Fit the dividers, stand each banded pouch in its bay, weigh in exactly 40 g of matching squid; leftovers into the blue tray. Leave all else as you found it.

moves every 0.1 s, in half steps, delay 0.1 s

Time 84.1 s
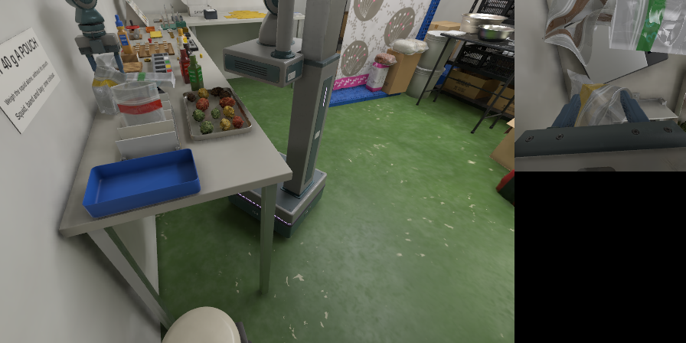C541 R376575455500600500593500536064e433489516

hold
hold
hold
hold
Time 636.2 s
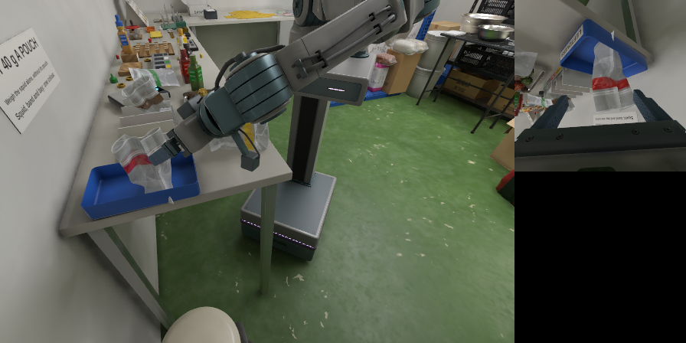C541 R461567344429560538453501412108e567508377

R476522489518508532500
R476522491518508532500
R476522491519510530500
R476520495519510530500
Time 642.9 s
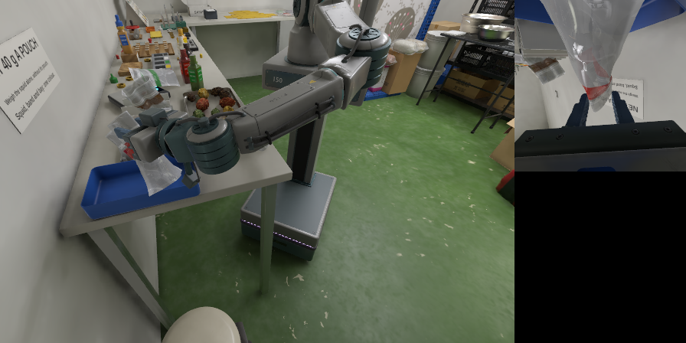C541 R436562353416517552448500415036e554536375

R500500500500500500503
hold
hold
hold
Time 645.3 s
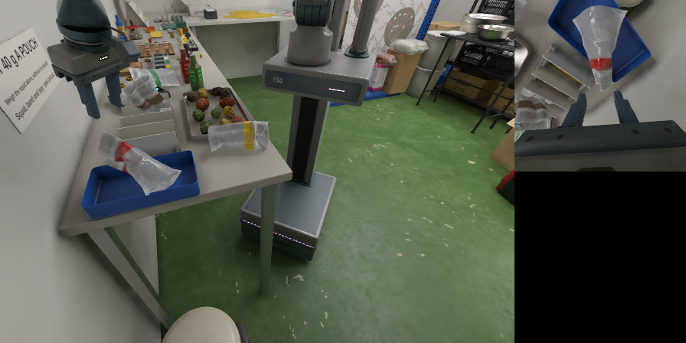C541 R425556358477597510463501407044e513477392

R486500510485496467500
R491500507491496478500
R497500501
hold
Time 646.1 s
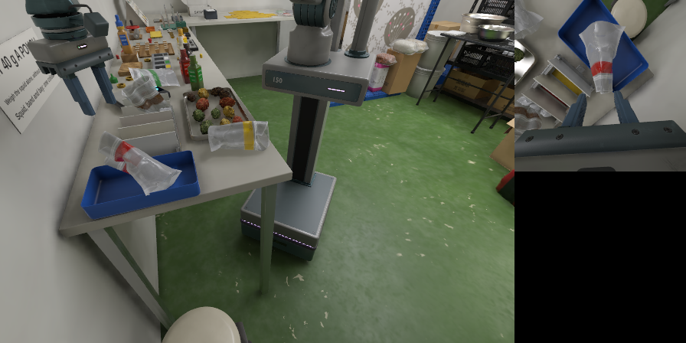C541 R422556360500600500466500406044e499479399

R499502502
hold
hold
hold
R495510502486496493500
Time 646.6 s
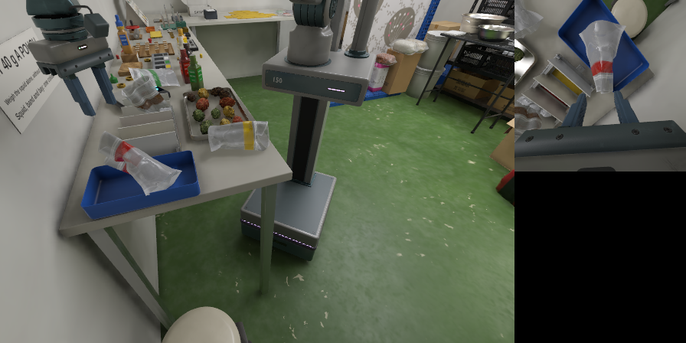C541 R422556360500600500466500406044e498479399

R487520506474490484500
R481524510468486482500
R485524507466486481500
R490522505466486481500
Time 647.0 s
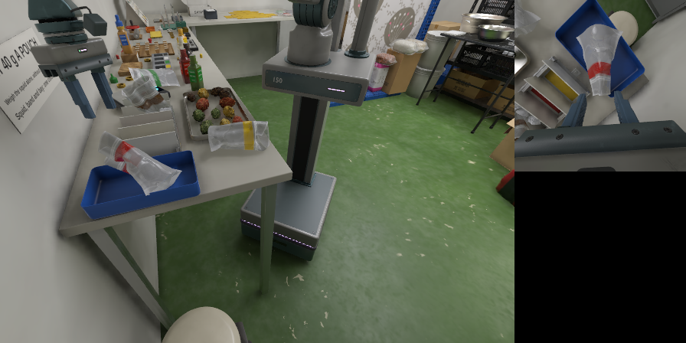C541 R420559361507599489470492405044e492478404

R486522508467486479500
R487522506468486482500
R490524503470488483500
R499528497477490487500
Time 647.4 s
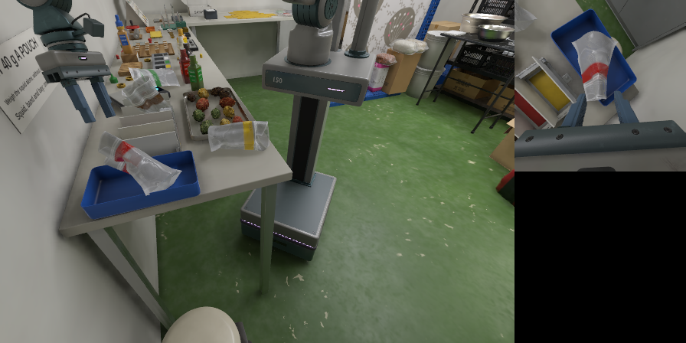C541 R417564362523591466478471407044e481482413

R503534492488494493500
R509536486495498496500
R513534483
R513534483
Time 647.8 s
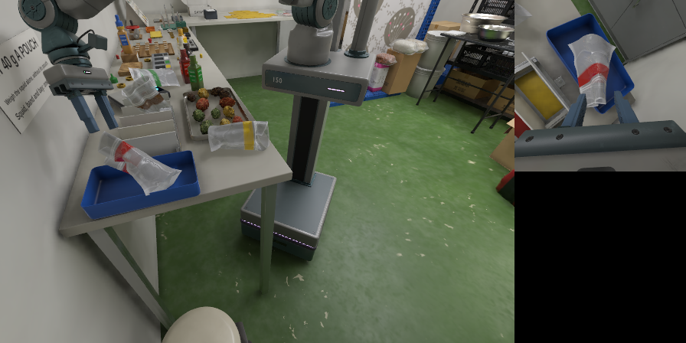C541 R417570361530586458481463409044e475488415

R513534483
R509522488
hold
R499500502
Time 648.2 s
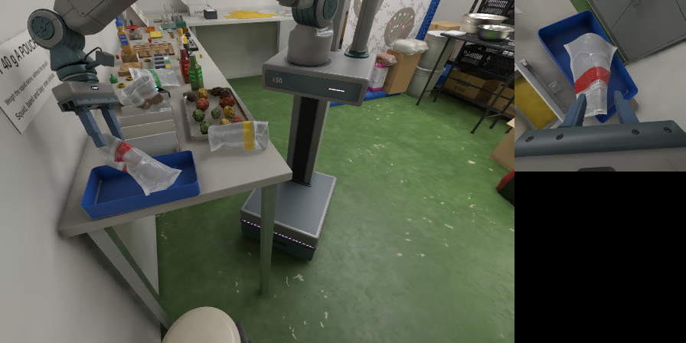C541 R420577358531585458480463409044e476491413

hold
R499500502500500500497
hold
hold
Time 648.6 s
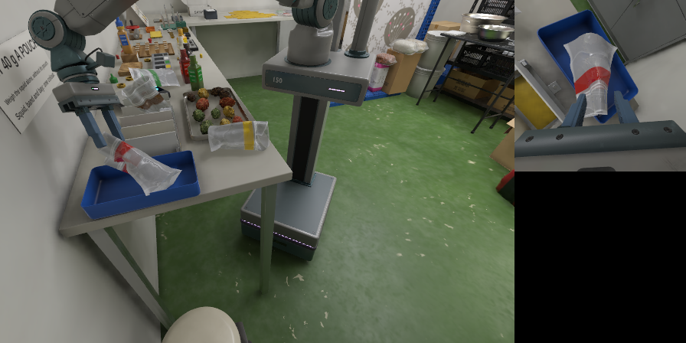C541 R420577358531585458480463409043e476491413

R500500500500500500497
hold
R500500500500500500497
hold
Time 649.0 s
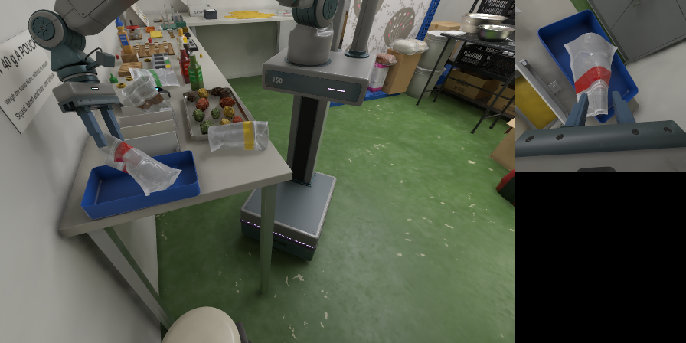C541 R420577358531585458480462409038e475491414

R500500500500500500497
hold
R500500500500500500497
hold
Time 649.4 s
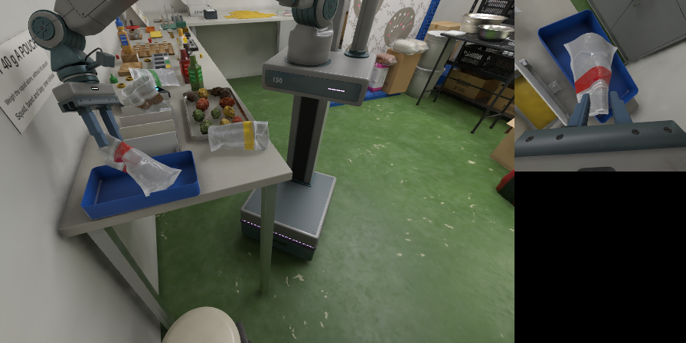C541 R420577358531585458480462409032e475491414

R501500498500500500497
hold
R501500498500500500497
hold
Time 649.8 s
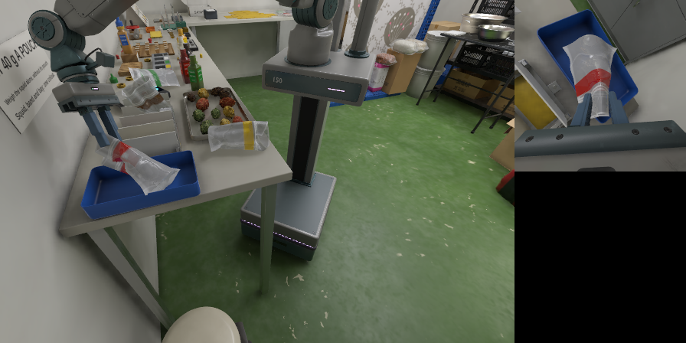C541 R420577358531585458480462409026e475491413

R500498500500500500497
hold
R500500500499500502497
hold
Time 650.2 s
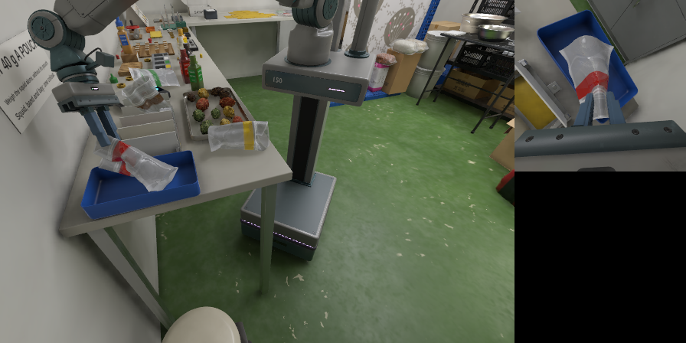C541 R420577358531585458480463409020e475491413

R502500501500500500497
hold
R499498502500500500497
hold
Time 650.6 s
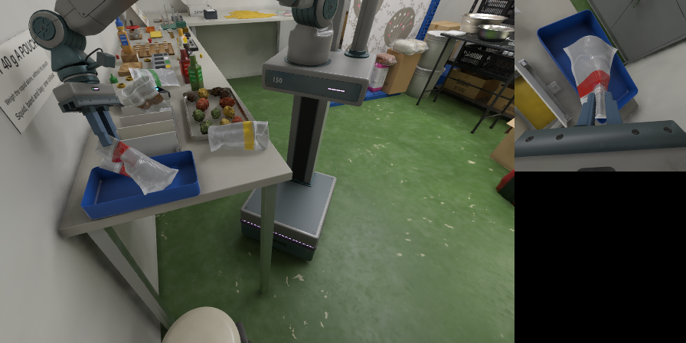C541 R420577358531585458480462410014e476490413

R499500502500500500497
hold
R500500500500500500497
hold
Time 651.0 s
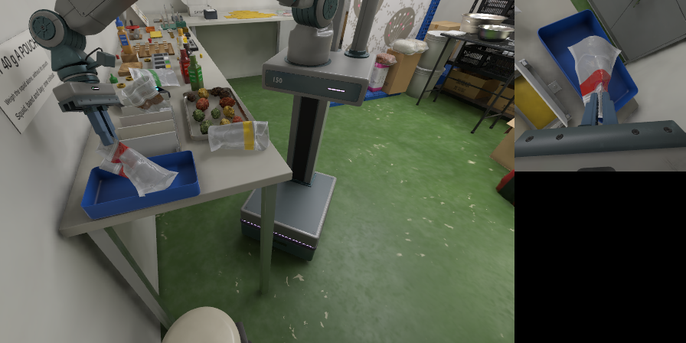C541 R420577358531585458480462410006e476490414

hold
R500500500
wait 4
R501498498
hold
hold
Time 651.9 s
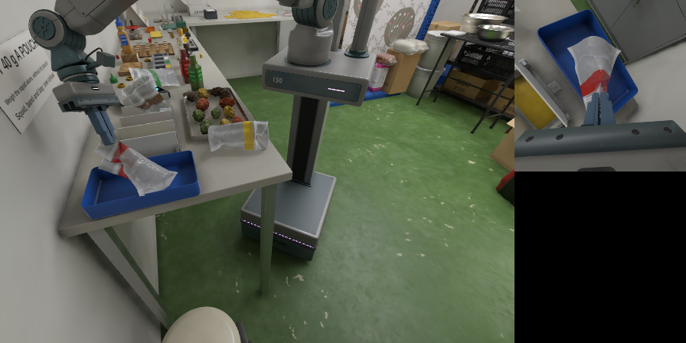C541 R420577358531585458480462410002e476490414

hold
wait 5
R504480501
R505462504
R507448505
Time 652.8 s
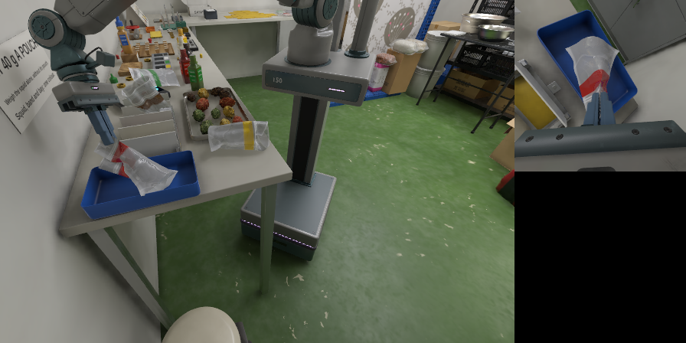C541 R420576358531585458480462410002e476490414

R507450505e517470500
R507448505
R508448503
R507448505
